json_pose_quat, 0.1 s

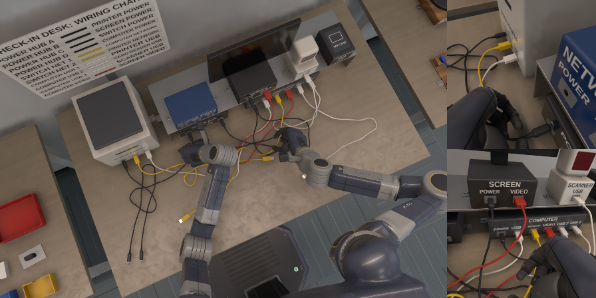R 451 -233 848, 26 39 -88, 84 -55 0, 11, tips 15 28 125, 15 65 126, 6 43 74, -10 40 66, -21 39 60. L 577 22 795, 47 -24 -85, -4 -97 25, 4, tips 16 -34 106, 18 -61 109, 6 -45 63, -10 -43 56, -22 -42 51. Base. Camera 302 36 1996, 17 -8 -98, -42 -91 0
{"right": {"position": [0.451, -0.233, 0.848], "rotation": [0.115, -0.855, -0.460, -0.211], "gripper": 0.011, "thumb": [0.015, 0.028, 0.125], "index": [0.015, 0.065, 0.126], "middle": [0.006, 0.043, 0.074], "ring": [-0.010, 0.040, 0.066], "little": [-0.021, 0.039, 0.060]}, "left": {"position": [0.577, 0.022, 0.795], "rotation": [0.128, 0.961, 0.011, 0.243], "gripper": 0.004, "thumb": [0.016, -0.034, 0.106], "index": [0.018, -0.061, 0.109], "middle": [0.006, -0.045, 0.063], "ring": [-0.010, -0.043, 0.056], "little": [-0.022, -0.042, 0.051]}, "base": [0.000, 0.000, 0.000]}

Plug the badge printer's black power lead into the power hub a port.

{"right": {"position": [0.443, -0.179, 0.843], "rotation": [0.135, -0.809, -0.537, -0.200], "ring": [-0.010, 0.040, 0.067]}, "left": {"position": [0.535, 0.046, 0.813], "rotation": [0.125, 0.963, -0.013, 0.239], "gripper": 0.014, "thumb": [0.017, -0.027, 0.107], "index": [0.017, -0.068, 0.108], "middle": [0.006, -0.044, 0.068], "ring": [-0.010, -0.041, 0.060], "little": [-0.022, -0.041, 0.054]}}
